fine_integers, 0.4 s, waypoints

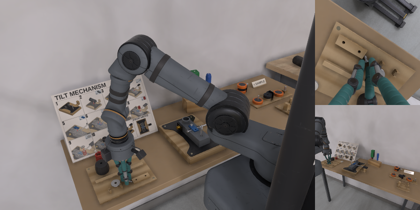R 469 291 22, -1 0 -100, -96 27 1, 13. Base. Camera -222 477 772, 77 -38 -52, -47 -88 -5
46882,29054,2180,18989,-24945,-31,1307,0,0,0

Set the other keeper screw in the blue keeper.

47005,28142,5172,17144,-25817,937,748,0,1,0
